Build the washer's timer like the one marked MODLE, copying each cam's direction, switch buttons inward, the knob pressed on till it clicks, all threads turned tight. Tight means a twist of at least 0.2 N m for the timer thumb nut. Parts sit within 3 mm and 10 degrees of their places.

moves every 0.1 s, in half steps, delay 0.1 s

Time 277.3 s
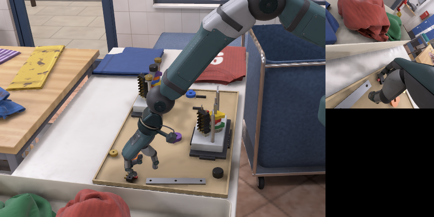C531 R477691476521596516405524482030t515515624i515578625m506544574e555570475

hold
R501516502
R502530504
R502528504
R501516502
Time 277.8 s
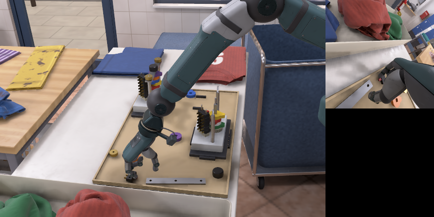C531 R477694477521596516405524482030t515515624i515578625m506544574e554572475

R500506500
R498504501
R489502505500502500500
R479502511
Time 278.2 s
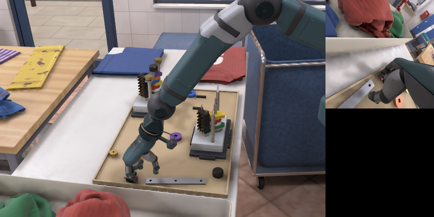C531 R477696477521596516405524482030t515515624i515578625m506544574e553573475

R473500514500502500500
R471500514500502500500
R473500514
R478500514500502500500
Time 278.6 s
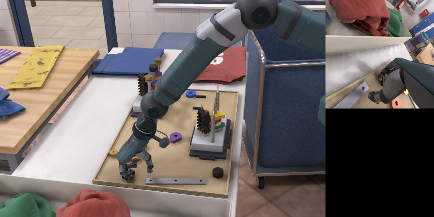C531 R472696479522596515404524483030t515515624i515578625m506544574e551577476

R487498510
R495496504
R500480500501498502500
R499466498503494507500
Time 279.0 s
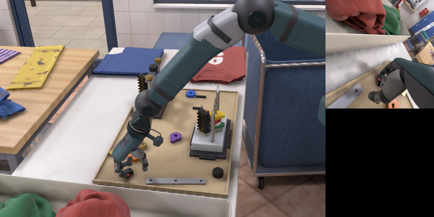C531 R469696481522596515404524484030t515515624i515578625m506544574e550579477

R490472502510482524500
R479488507518472538500
R476498510520472537500
R482500508516480528500
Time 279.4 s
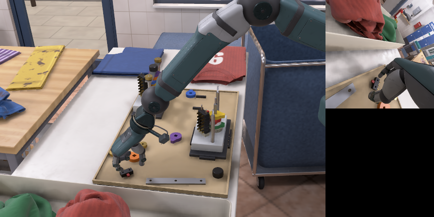C531 R466691482505597524404511474030t515515624i515578625m506544574e553574477

R489500505511488517500
R494500502506494508500
hold
hold
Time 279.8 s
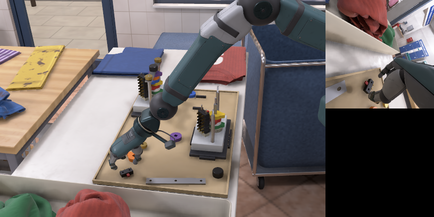C531 R463691484488594532406500465030t515515624i515578625m506544574e553574477

hold
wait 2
R503514501510490504500
R504528500518480507500
R504536500516484506500
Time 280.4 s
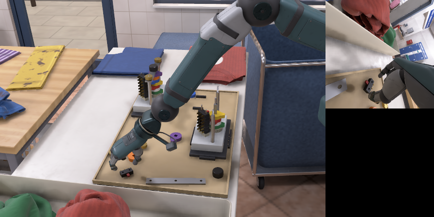C531 R463693484485592535408500460030t515515624i515578625m506544574e552574477

R500532500506492504500
R500524500
R500510500
R500504500500500500500
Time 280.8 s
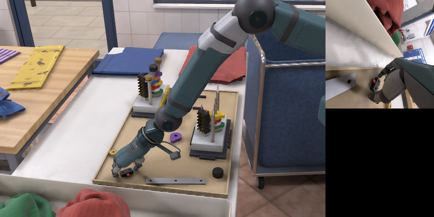C531 R463698484480590539411500455030t515515624i515578625m506544574e550579476

hold
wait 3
Rt500505500i500495500
hold
Ri500495500
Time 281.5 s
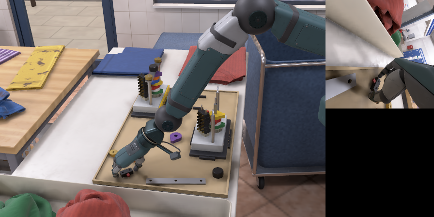C531 R463698484481590539411500455029t515516624i515576625m506544574e550579476

Rt500505500i500495500
Ri500495500
R502502499t500504500i500494500
Rt501505500i501494500
Rt501505500i501493500
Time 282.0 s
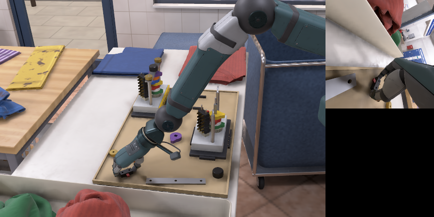C531 R463698484480590539411500455022t514521625i514572626m506544574e550579476

Rt501503499i501495499
Rt501503499i501494498m500500498
Rt501506499i501492498m500500497
hold
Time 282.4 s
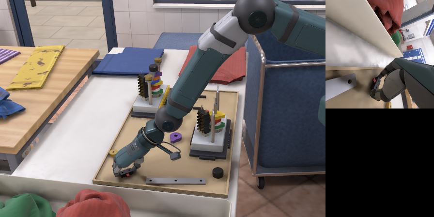C531 R463698484480590539411500455021t515521624i515571625m506544573e550579476

R499500503491510495500m500500497
R497500503474530489500
R494500507460548487500
R495500509453558487500
